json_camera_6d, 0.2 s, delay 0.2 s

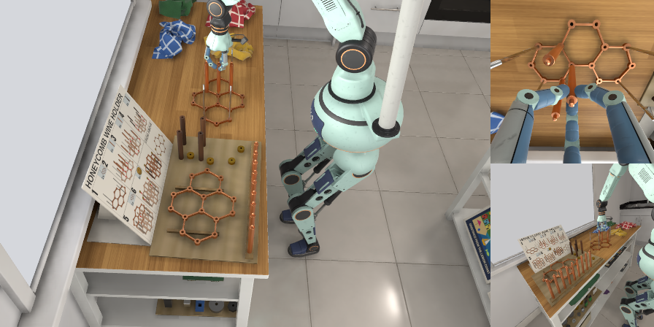R -99 -371 1704, -6 66 75, -50 63 -60, 10, tips 0 -13 145, 10 7 145, -12 7 145. Base. Camera 1189, 6 -66 -75
{"arm": {"position": [-0.099, -0.371, 1.704], "rotation": [0.867, 0.405, -0.291, -0.496, 0.631, -0.597], "gripper": 0.010, "thumb": [0.000, -0.013, 0.145], "index": [0.010, 0.007, 0.145], "middle": [-0.012, 0.007, 0.145]}, "base": [0.000, 0.000, 0.000]}

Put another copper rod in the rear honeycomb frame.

{"arm": {"position": [-0.100, -0.369, 1.709], "rotation": [0.867, 0.406, -0.290, -0.495, 0.631, -0.597], "gripper": 0.000, "thumb": [0.000, -0.006, 0.142], "index": [0.002, 0.002, 0.141], "middle": [-0.003, 0.002, 0.140]}, "base": [0.000, 0.000, 0.000]}
